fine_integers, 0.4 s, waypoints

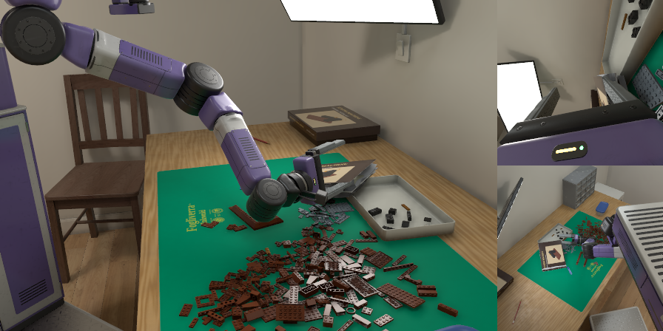R 813 454 112, 24 97 5, 19 0 -98, 97. Camera 1270 -593 528, -54 77 -34, 82 56 -4
81350,45433,11167,-15280,476,-3460,9666

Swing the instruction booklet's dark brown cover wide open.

80881,45527,11061,-15138,-234,-4131,6710
